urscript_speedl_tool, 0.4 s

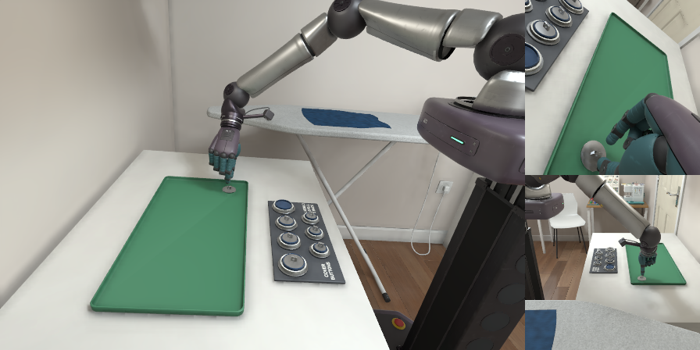R -62 385 759, 0 100 0, -15 0 -99, 8, tips 15 31 124, 15 63 125, 6 44 74, -10 40 66, -21 39 59. Camera 433, 4 44 90, 100 -8 0

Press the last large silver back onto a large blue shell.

speedl(in_tool([0.000, 0.002, 0.041, 0.00, 0.00, 0.00]), a=5)
rq_move(255)
set_thumb([0.000, 0.010, 0.000])
set_index([0.001, -0.013, 0.000])
set_middle([0.000, 0.000, 0.000])
set_ring([0.000, 0.000, 0.000])
set_little([0.000, 0.000, 0.000])
